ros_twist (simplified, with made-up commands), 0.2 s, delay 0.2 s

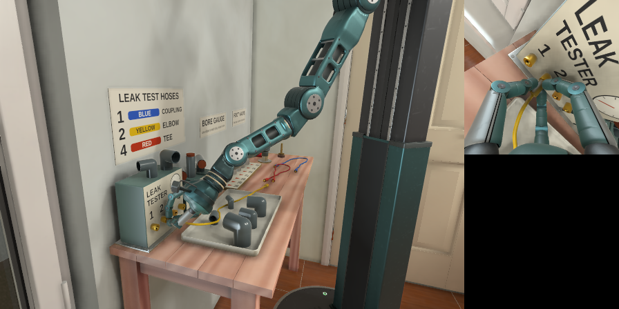R 628 50 863, 65 -38 -66, -28 -93 26, 9, tips 0 -16 149, 9 5 149, -11 6 147. Base. Camera 649 741 1211, -26 -94 -24, -96 26 1

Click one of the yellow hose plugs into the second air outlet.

twist: {linear: {x: 0.003, y: -0.006, z: 0.001}, angular: {x: 0.00, y: 0.00, z: 0.00}}
gripper: {position: 0.010}
thumb: {thumb_x: 0.000, thumb_y: 0.000, thumb_z: 0.000}
index: {index_x: 0.000, index_y: 0.000, index_z: 0.000}
middle: {middle_x: 0.000, middle_y: 0.000, middle_z: 0.000}
cmd_vel: {linear: {x: 0.000, y: 0.000}, angular: {z: 0.00}}
